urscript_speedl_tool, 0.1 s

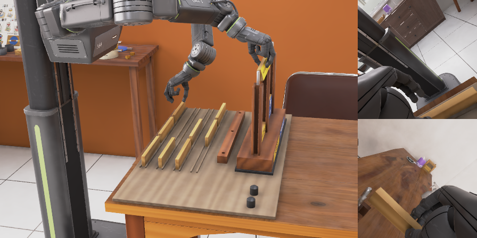R 231 408 1406, 22 97 -6, 94 -23 -27, 6, tips 13 28 104, 20 47 106, 4 46 106, -9 36 47, -18 36 43. L -26 633 1748, 0 100 0, 100 0 -10, 30, tips 13 -18 104, 20 -60 106, 5 -60 105, -8 -34 56, -18 -32 50. Base. Camera 1479, -1 38 93, 100 3 0

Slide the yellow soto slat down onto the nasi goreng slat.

speedl(in_tool([-0.003, -0.002, -0.001, 0.00, 0.00, 0.00]), a=5) # right
rq_move(255) # right
set_thumb([0.000, 0.000, 0.000]) # right
set_index([0.000, 0.000, 0.000]) # right
set_middle([0.000, 0.000, 0.000]) # right
set_ring([0.000, 0.000, 0.000]) # right
set_little([0.000, 0.000, 0.000]) # right
speedl(in_tool([0.002, 0.000, 0.019, -0.05, 0.05, 0.31]), a=5) # left
rq_move(160) # left
set_thumb([0.000, 0.000, 0.000]) # left
set_index([0.000, 0.000, 0.000]) # left
set_middle([0.000, 0.000, 0.000]) # left
set_ring([0.000, 0.000, 0.000]) # left
set_little([0.000, 0.000, 0.000]) # left
set_base([0.000, 0.000, 0.00])
